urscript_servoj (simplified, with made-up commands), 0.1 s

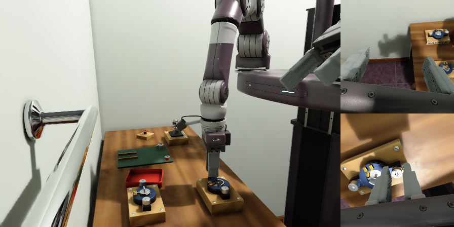R joints -35 42 39 77 0 22 -122, 390 44 65, 0 0 -100, -39 -92 0, 23. L joints 44 -2 17 139 103 40 17, 390 311 350, 76 -13 -63, -35 -91 -22, 94. Torso joints 793. Base. Camera 764 601 401, -39 -89 -25, -91 41 -2
right: servoj([-0.6121, 0.7292, 0.6799, 1.3428, 0.0024, 0.3903, -2.1323])
right: rq_move(191)
left: servoj([0.7594, -0.0376, 0.2962, 2.4273, 1.7890, 0.6930, 0.2918])
left: rq_move(0)
set_torso([0.793])
set_base([0.000, 0.000, 0.0000])

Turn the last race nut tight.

right: servoj([-0.6144, 0.7305, 0.6774, 1.3435, -0.0017, 0.3923, -2.6672])
set_base([0.000, 0.000, 0.0001])
